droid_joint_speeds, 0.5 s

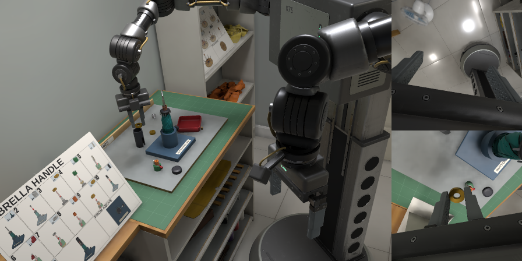R joints 98 29 -124 80 -62 12 -124, 591 -307 192, -1 0 -100, -100 7 1, 25. L joints -36 130 29 112 -65 24 140, 453 441 382, 0 0 -100, 0 -100 0, 110. Torso joints 841. Base. Camera 757 845 902, -26 -79 -56, -92 37 -10

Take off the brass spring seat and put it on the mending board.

[-0.51, -0.27, -0.04, -0.70, 0.26, 0.02, -0.25, 0.82, 0.00, 0.00, 0.00, 0.00, 0.00, 0.00, 0.00, 0.00, -0.001, 0.000, 0.000, 0.000]
